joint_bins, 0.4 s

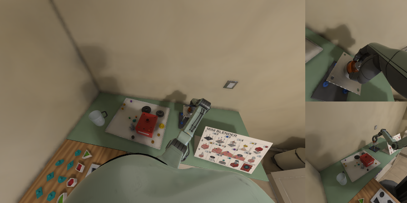R joints 67 31 76 14 -71 -22, 413 -616 202, 2 -3 -100, 70 -71 3, 45, tips 21 25 149, 31 89 150, 7 91 150, -13 51 67. Torso joints 826. Base. Head -29 49. Camera 99 -40 953, 57 -31 -76, -48 -88 0

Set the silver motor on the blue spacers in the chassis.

128 125 129 129 133 119 67 128 128 128 128 128 128 128 128 128 128 128 128 128 128 128 128 128 128
